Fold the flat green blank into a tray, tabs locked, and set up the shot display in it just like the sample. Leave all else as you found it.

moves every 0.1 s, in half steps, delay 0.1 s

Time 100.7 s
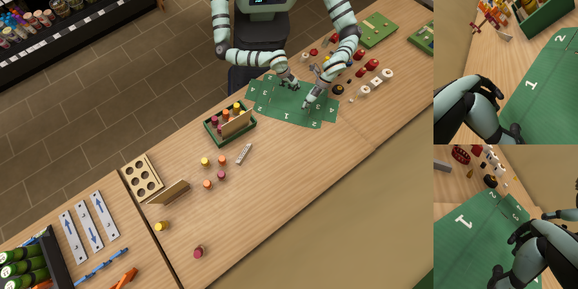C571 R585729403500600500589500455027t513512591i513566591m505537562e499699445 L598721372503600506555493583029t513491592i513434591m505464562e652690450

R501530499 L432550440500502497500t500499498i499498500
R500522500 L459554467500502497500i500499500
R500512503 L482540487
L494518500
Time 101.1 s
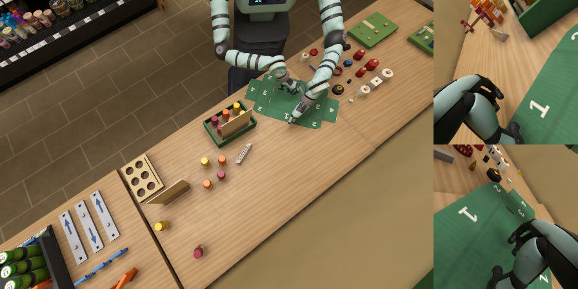C571 R585736402500600500589500455028t513511591i513568591m505537562e499699445 L586732361505600507557491582029t513489591i513432591m505464562e633690441

hold
hold
hold
hold
hold
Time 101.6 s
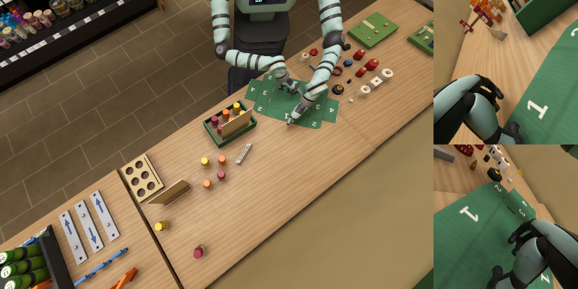C571 R585736403500600500589500455028t513511591i513568591m505537562e499700445 L586734361505600506557492582029t513489591i513432591m505464562e632690442

L496496501
hold
L497496503
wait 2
R501512501 L499516507501502501500
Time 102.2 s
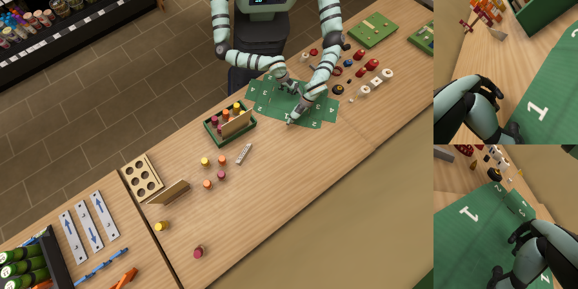C571 R585736403500600500589500455028t513511591i513568591m505537562e499700445 L585734361505600506557492582029t513489591i513432591m505464562e631690441

R501526501 L497532508
R500526503 L499530510m500500501
R499520501 L500518511
R499522501 L503508517
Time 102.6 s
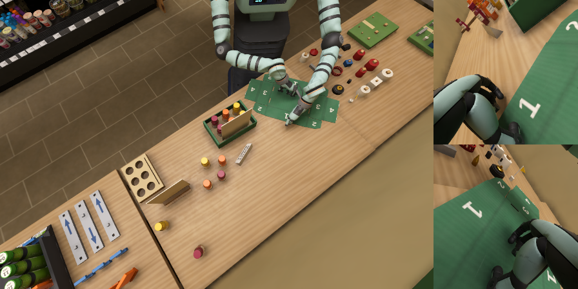C571 R585740402500600500589500455028t513511590i513568591m505537562e500701446 L585739362504600507558492581029t513489591i513432591m505464562e631693443

R499526501 L507502518
L510500518
Ri500499501 L510500516
Rt501498501 L507502510i500505500
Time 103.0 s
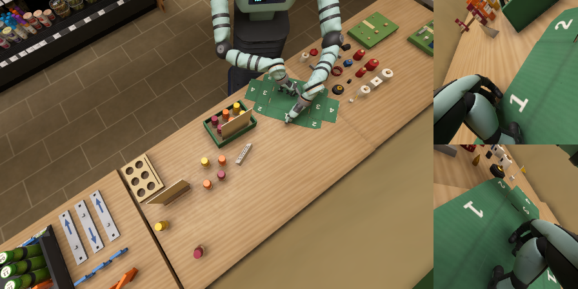C571 R585740403500600499589500455028t512512590i513568590m505537562e500701446 L586740366504600506558492581031t513489591i512428591m505464563e634695445

Ri500499502 L504500504i501508500
L503498503i501511499
Ri500499502 L503496503i502512499
Ri500499502 L503492503i502514499
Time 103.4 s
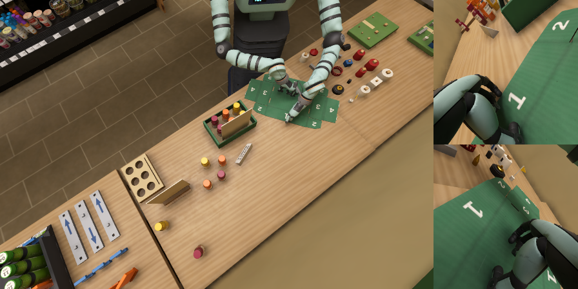C571 R585740403500600500589500455028t513512590i513568591m505537562e500701446 L586740367504600507558492581032t513489591i512425592m505464563e635695446

Rt500498501 L504490504i502515498
L504490504i502516497
L504490504i503517496
L504490504500502500500i503518496
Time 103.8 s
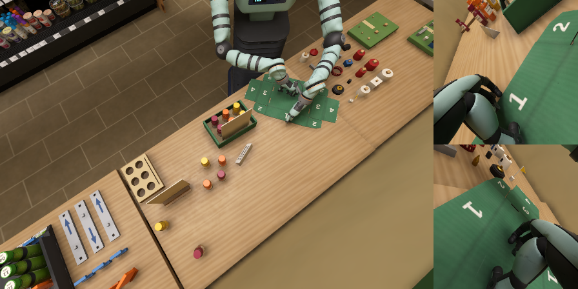C571 R586740402500600500589500455028t513511591i513567591m505537562e500701446 L586738367504600507558492581032t513489591i512425592m505464563e635695445

L504488507i503519495
Ri499500502 L504488507i503519495
Rt500499500 L504490507i503520494
L503490508i503521494
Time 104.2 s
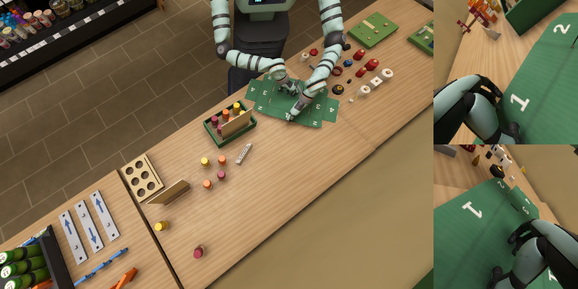C571 R586740403500600500589500455029t513511591i513567591m505537562e500701446 L587736367504600507558492581031t513489591i512427592m505464563e636694445

L504490510i504521493
Ri499501502 L504488510i504521493
L503490508i504522492
L501496501
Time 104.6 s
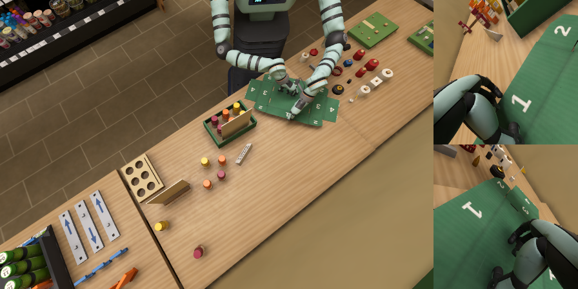C571 R586740403500600500590500455029t513511590i513567591m505537562e500701446 L587734367504600506558492581030t513489591i512429591m505464563e637694445

L499504496i504521493
L496516484
Ri499502502 L493528476i503515495
L496532482i502511497
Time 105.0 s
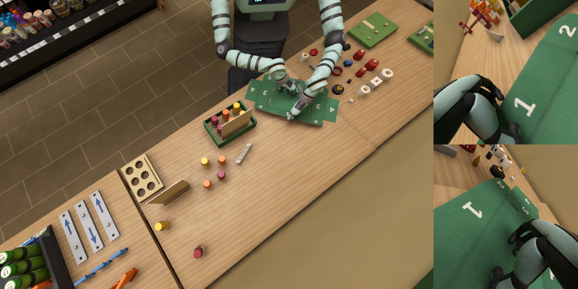C571 R586740403500600499590500455028t512511590i513567591m505537562e500701446 L586734365504600507558492581025t513489591i514439588m505464563e634693443

Rt501499500 L501528496i500506499
Rt502499501 L506518511i500503500
L510508521i500501501
L511504523i500502500
